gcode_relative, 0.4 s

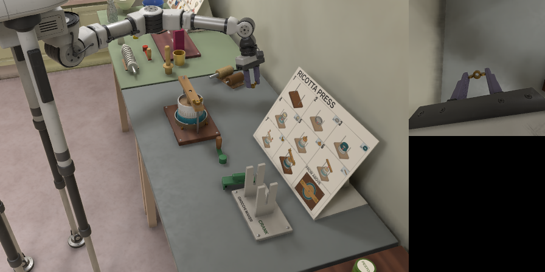R 882 -239 80, 3 -28 -96, -100 -10 0, 36. Base. Camera -62 -1362 989, 42 65 -63, 85 -53 0

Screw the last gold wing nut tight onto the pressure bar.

G91 G1 X-80.2 Y25.1 Z43.6 A0.1 B0.4 C10.5 S28.6
